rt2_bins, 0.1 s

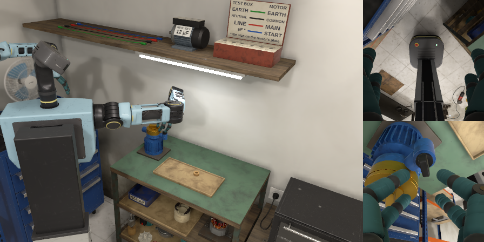R 398 -514 192, -3 34 -94, -100 -6 1, 31, tips 19 -24 131, 19 24 131, -19 24 131, -19 -25 131. L 473 42 416, 0 0 -100, 0 -100 0, 112, tips 19 66 131, 19 -66 131, -19 -66 131, -19 66 131. Base. Camera -1115 -222 1038, 86 -23 -46, -24 -97 4

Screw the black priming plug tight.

0 126 127 128 127 129 171 184 128 128 128 128 128 128 128 128 128 128 128 128 128 128 128 128 128 128 0 128 128 128 128 128 128 128 128 128 128 128 128 128 128 128
